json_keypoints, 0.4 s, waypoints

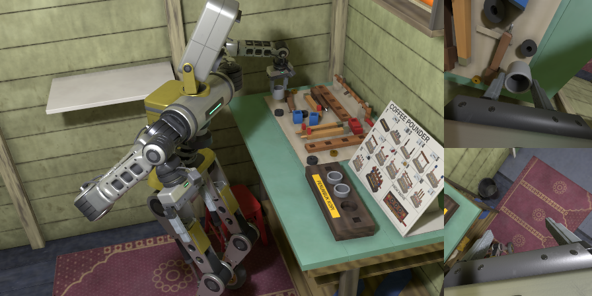R 336 -471 362, 42 0 -91, 0 -100 0, 110. L 53 655 123, -13 13 -98, -67 -74 -1, 54. Base. Camera 854 -1163 1162, -44 70 -57, 87 49 -7
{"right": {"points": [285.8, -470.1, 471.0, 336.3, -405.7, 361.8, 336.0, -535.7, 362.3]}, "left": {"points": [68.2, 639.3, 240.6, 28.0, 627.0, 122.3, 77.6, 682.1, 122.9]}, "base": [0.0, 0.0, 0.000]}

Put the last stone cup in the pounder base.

{"right": {"points": [285.9, -470.0, 471.0, 336.4, -405.7, 361.7, 336.0, -535.7, 362.3]}, "left": {"points": [156.0, 534.8, 276.9, 118.0, 534.8, 158.7, 171.9, 569.5, 158.7]}}
